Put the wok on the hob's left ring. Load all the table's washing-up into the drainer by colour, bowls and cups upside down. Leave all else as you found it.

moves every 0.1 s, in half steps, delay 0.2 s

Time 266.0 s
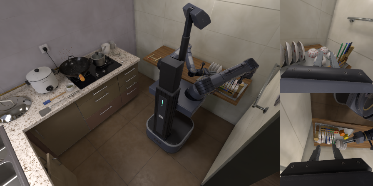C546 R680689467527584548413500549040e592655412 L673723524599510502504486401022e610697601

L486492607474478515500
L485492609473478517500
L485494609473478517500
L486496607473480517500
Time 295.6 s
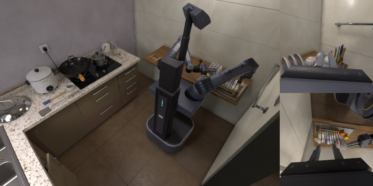C546 R679689467527584548413500549040e592655412 L669711526599500484484500401014e597679605

L503456529500508500500
L502474516
hold
hold
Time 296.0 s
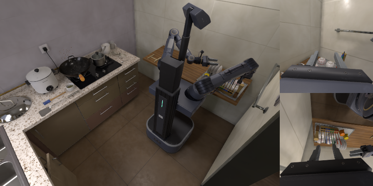C546 R679689467527584548413500549040e592655412 L670698535597500476476500403057e577666610

hold
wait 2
L497498501
hold
hold
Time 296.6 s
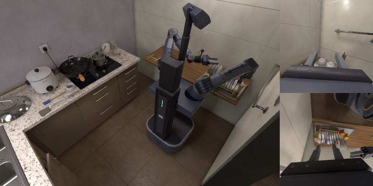C546 R679689467527584547413500549040e592655412 L670697536597500476476500403060e575666611

hold
hold
hold
hold
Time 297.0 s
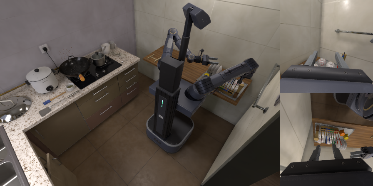C546 R679689467527584547413500549040e592655412 L670697536597500476476500403060e575666611

hold
hold
hold
hold
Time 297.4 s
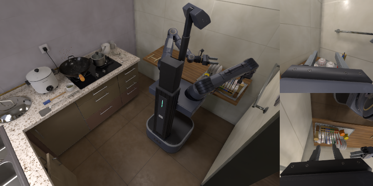C546 R679689467527584547413500549040e592655412 L670697536597500476476500403060e575666611

done
